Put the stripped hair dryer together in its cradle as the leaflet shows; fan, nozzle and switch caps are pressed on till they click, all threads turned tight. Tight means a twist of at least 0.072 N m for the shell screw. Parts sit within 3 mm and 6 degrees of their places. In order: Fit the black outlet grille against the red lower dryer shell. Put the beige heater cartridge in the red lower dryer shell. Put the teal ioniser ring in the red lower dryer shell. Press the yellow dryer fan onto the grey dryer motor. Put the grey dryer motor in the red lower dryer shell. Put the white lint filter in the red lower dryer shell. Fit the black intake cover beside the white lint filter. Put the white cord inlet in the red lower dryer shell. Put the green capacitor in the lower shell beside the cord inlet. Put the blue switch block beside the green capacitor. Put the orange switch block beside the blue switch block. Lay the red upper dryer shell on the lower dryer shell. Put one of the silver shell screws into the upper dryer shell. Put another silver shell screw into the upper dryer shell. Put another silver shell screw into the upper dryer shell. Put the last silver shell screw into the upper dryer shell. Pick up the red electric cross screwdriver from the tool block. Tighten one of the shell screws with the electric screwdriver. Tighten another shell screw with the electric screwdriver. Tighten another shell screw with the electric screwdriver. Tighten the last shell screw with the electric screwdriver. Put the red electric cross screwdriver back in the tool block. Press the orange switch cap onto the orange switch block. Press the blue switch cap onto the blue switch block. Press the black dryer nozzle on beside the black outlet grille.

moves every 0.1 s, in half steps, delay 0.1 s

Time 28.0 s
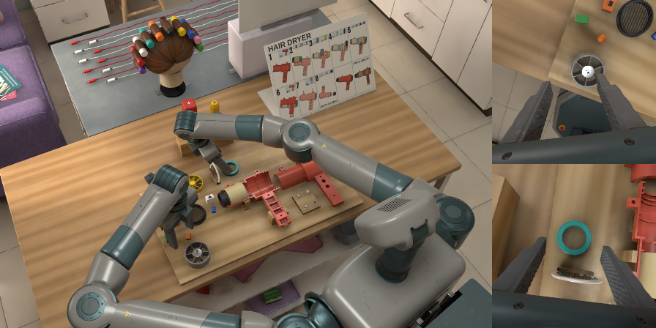C554 R490863513536591518545500411078e547789476 L463836429500600500554500584063e429779351

R524558508501500502500
R524556508
R521546505
R514528504
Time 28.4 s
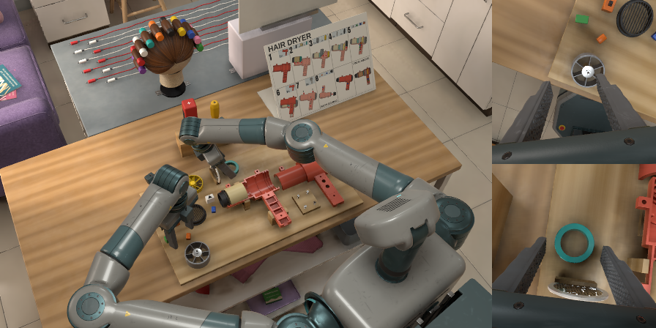C554 R493871514536591518545500411078e550793480 L463836429500600500554500584063e429779351

hold
R506504500
hold
R506498500500500500473
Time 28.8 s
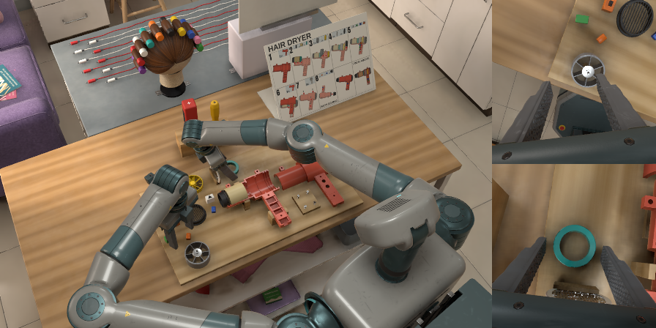C554 R493873515536592518545500411078e550794480 L463836429500600500554500584063e429779351

hold
hold
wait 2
R504498499500500500493
R504498499500500500504
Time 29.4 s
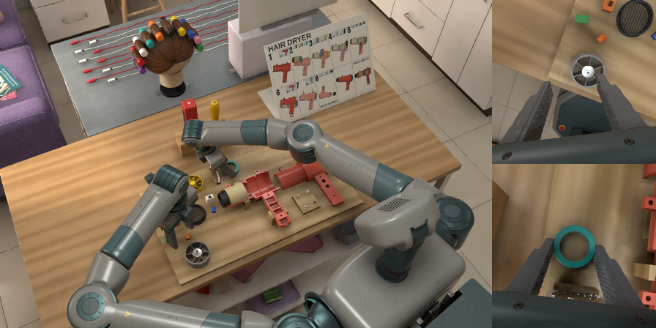C554 R493874515536592518545500411058e550794480 L463836429500600500554500584063e429779351

hold
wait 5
R506498498
hold
hold
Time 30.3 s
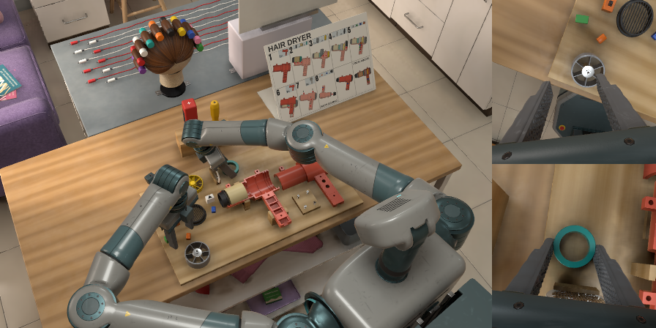C554 R493874515536591518545500411058e550794480 L463836429500600500554500584063e429779351

hold
R506474498
R507450495499500504500
R511424488493500515500
R514414480487502528500
